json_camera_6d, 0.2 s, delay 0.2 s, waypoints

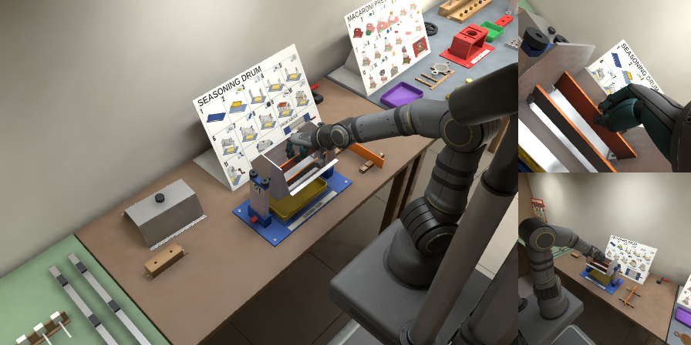R 99 -41 1362, -13 58 80, -76 -58 30, 0, tips 14 34 104, 21 45 105, 6 43 105. Base. Camera 1116, -1 -69 -72
{"arm": {"position": [0.099, -0.041, 1.362], "rotation": [-0.640, 0.570, -0.515, -0.758, -0.580, 0.299], "gripper": 0.000, "thumb": [0.014, 0.034, 0.104], "index": [0.021, 0.045, 0.105], "middle": [0.006, 0.043, 0.105]}, "base": [0.000, 0.000, 0.000]}

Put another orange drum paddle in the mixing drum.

{"arm": {"position": [0.098, -0.033, 1.371], "rotation": [-0.650, 0.564, -0.509, -0.749, -0.589, 0.304], "gripper": 0.000, "thumb": [0.019, 0.062, 0.088], "index": [0.016, 0.031, 0.098], "middle": [0.004, 0.027, 0.095]}, "base": [0.000, 0.001, 0.000]}
